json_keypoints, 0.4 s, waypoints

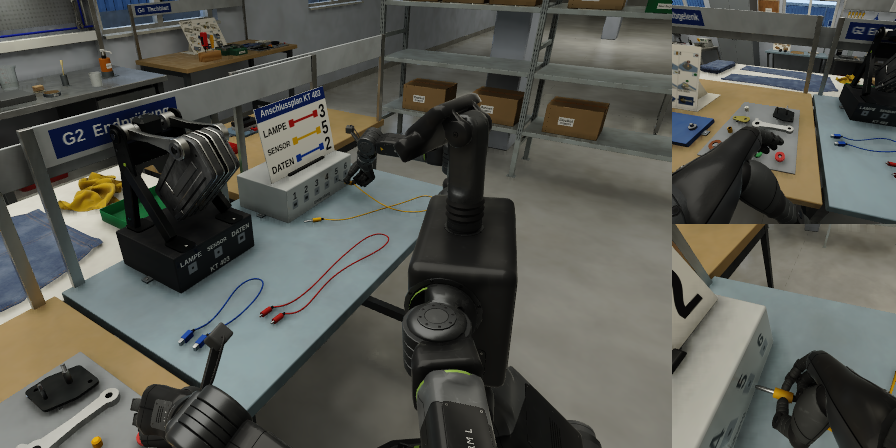R 443 -700 45, 56 21 -80, -29 -86 -42, 2, tips 17 34 107, 19 57 109, 6 45 63, -10 43 56, -22 42 51. L 379 369 172, 11 -63 -77, -98 -17 0, 96, tips 15 12 123, 21 -106 124, 4 -106 125, -13 -107 122, -28 -104 102. Base. Camera 20 753 757, 27 -82 -50, -95 -31 0
{"right": {"points": [376.2, -725.1, 141.5, 446.6, -690.5, 50.0, 440.2, -709.6, 40.6], "thumb": [17.2, 33.6, 106.6], "index": [18.6, 56.8, 108.7], "middle": [6.3, 44.7, 62.8], "ring": [-10.1, 42.7, 55.8], "little": [-21.8, 41.6, 50.6]}, "left": {"points": [365.0, 445.2, 263.6, 321.4, 359.1, 171.7, 435.6, 379.2, 171.9], "thumb": [15.1, 12.0, 123.1], "index": [21.1, -105.7, 124.2], "middle": [4.0, -106.2, 125.3], "ring": [-12.5, -106.9, 121.5], "little": [-28.2, -104.4, 102.2]}, "base": [0.0, 0.0, 0.000]}

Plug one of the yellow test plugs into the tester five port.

{"right": {"points": [388.0, -727.3, 142.8, 457.1, -694.1, 49.9, 451.1, -711.2, 41.5], "thumb": [18.4, 37.9, 104.2], "index": [19.7, 50.6, 105.5], "middle": [6.3, 44.5, 63.2], "ring": [-10.5, 42.6, 55.8], "little": [-21.3, 41.2, 51.5]}, "left": {"points": [365.4, 445.2, 263.4, 321.7, 359.1, 171.6, 436.0, 379.1, 171.7], "thumb": [15.0, 12.0, 123.1], "index": [21.1, -105.6, 124.2], "middle": [3.9, -106.2, 125.3]}}
